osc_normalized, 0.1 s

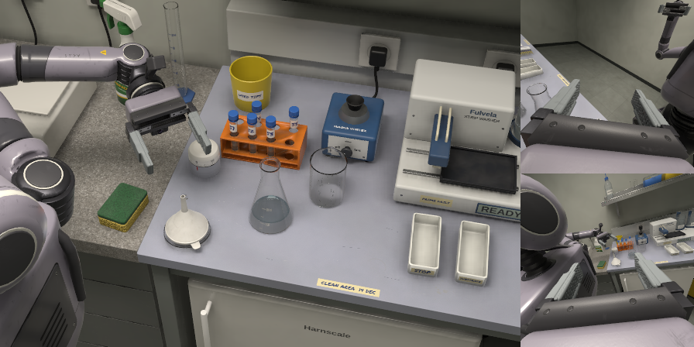R 295 -68 355, -17 98 -10, 98 16 -9, 94. L 206 421 203, 63 -74 -25, -76 -65 0, 94. Camera 580 -441 1102, -18 68 -71, 97 24 -2

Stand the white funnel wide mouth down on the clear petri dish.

done
